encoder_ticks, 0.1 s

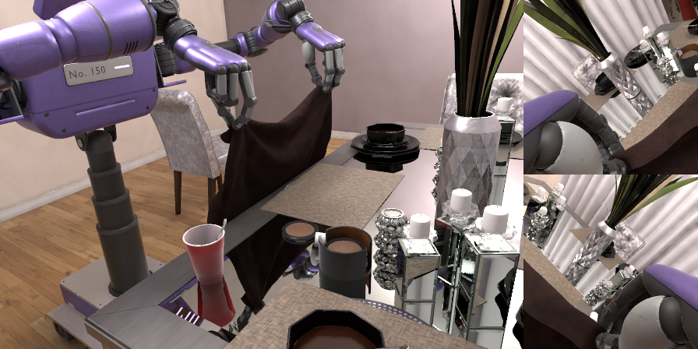R joints 104 22 -81 109 62 -89 73, 738 0 326, 9 -2 -100, 97 22 8, 0, tips 30 71 215, 41 99 219, 11 96 218, -18 75 98, -39 73 89. L joints 103 77 -79 113 81 -70 26, 738 539 329, 8 1 -100, -98 21 -8, 3, tips 30 -69 216, 41 -99 219, 11 -97 218, -18 -75 98, -39 -73 89. Torso joints 395. Camera 1415 -779 568, -57 74 -37, 81 58 -8
3235,2297,1130,3291,2749,1031,2874,0,30,71,215,41,99,219,11,96,218,-18,75,98,-39,73,89,3224,2924,1148,3334,2965,1257,2341,3,30,-69,216,41,-99,219,11,-97,218,-18,-75,98,-39,-73,89,395

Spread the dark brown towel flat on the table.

3224,2299,1105,3256,2683,1082,2862,0,29,92,207,39,87,215,10,85,213,-17,75,98,-37,72,90,3199,2897,1136,3297,2914,1329,2343,0,30,-91,208,39,-86,215,10,-86,213,-17,-75,98,-37,-72,90,392
